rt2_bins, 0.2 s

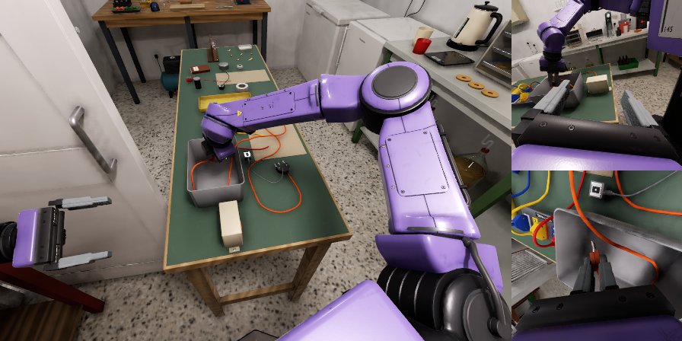R 627 -169 95, 43 0 -90, -89 -13 -43, 14. L 447 128 190, -19 -97 -17, -89 24 -40, 94. Base. Camera 120 -36 592, 59 -31 -74, -47 -88 0

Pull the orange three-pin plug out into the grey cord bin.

0 135 135 112 130 128 125 255 128 128 128 128 128 128 0 128 128 128
